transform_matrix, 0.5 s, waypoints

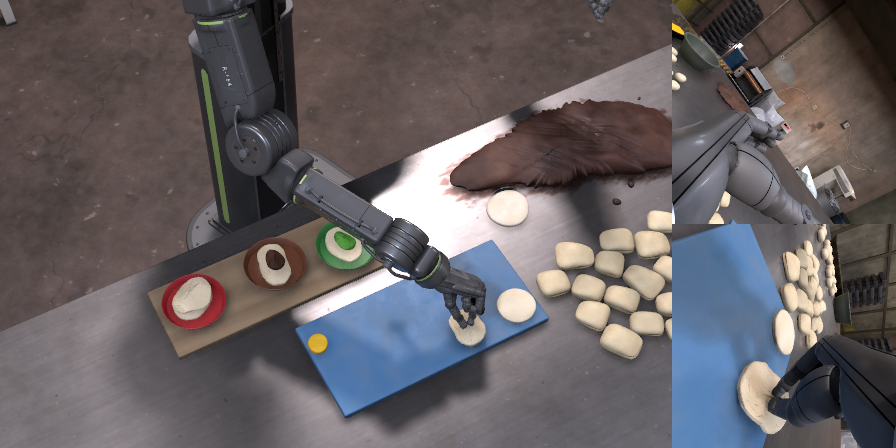R 646 -234 40, 45 -28 -85, 53 85 0, 0, tips 12 31 104, 14 43 105, 5 37 54, -9 34 49, -18 35 43. L 515 166 424, 25 -96 10, -96 -24 10, 81, tips 13 10 103, 18 -89 104, 3 -89 105, -11 -90 102, -24 -88 86. Camera 1119 -1091 1693, -38 43 -82, 75 66 -1
right matrix: -0.715 0.534 0.451 0.646 0.453 0.845 -0.282 -0.234 -0.532 0.003 -0.846 0.040; gripper: 0.000; thumb: 0.012 0.031 0.104; index: 0.014 0.043 0.105; middle: 0.005 0.037 0.054; ring: -0.009 0.034 0.049; little: -0.018 0.035 0.043
left matrix: 0.072 -0.965 0.252 0.515 0.120 -0.243 -0.963 0.166 0.990 0.100 0.099 0.424; gripper: 0.081; thumb: 0.013 0.010 0.103; index: 0.018 -0.089 0.104; middle: 0.003 -0.089 0.105; ring: -0.011 -0.090 0.102; little: -0.024 -0.088 0.086

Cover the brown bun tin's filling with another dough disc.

right matrix: -0.716 0.549 0.431 0.578 0.470 0.836 -0.285 -0.257 -0.517 -0.002 -0.856 0.109; thumb: 0.013 0.038 0.102; index: 0.015 0.036 0.103; middle: 0.005 0.037 0.055; ring: -0.008 0.035 0.049; little: -0.018 0.035 0.044
left matrix: 0.071 -0.965 0.252 0.515 0.120 -0.243 -0.963 0.166 0.990 0.098 0.099 0.424
